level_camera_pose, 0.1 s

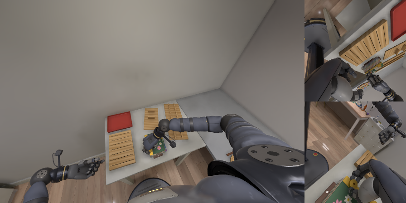R -10 699 216, 1 100 -1, -85 0 -52, 16, tips 15 31 124, 24 62 125, 5 62 125, -10 43 56, -22 42 51. L -284 620 137, 93 -17 31, -16 -99 -6, 19, tips 15 -23 124, 15 -71 125, 7 -43 74, -10 -40 66, -21 -39 59. Base. Camera 772, 0 74 68, 100 0 0
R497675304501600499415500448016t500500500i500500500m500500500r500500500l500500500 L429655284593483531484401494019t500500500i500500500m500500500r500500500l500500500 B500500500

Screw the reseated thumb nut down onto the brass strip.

R497675304501600500402501478002t503520493i498490497m500489495
